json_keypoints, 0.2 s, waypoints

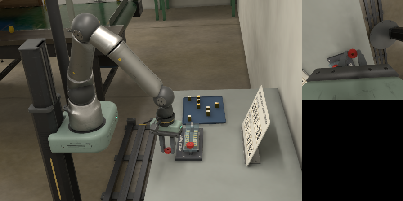R 413 -213 62, 0 0 -100, -96 27 0, 28. Base. Camera 596 -1552 977, -15 87 -46, 99 12 -9
{"arm": {"points": [413.5, -212.5, 181.7, 436.8, -219.5, 61.7, 390.1, -206.3, 61.7]}, "base": [0.0, 0.0, 0.000]}

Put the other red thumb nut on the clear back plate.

{"arm": {"points": [423.6, -188.9, 205.7, 433.7, -190.5, 85.7, 413.6, -188.1, 85.7]}, "base": [0.0, 0.2, 0.000]}
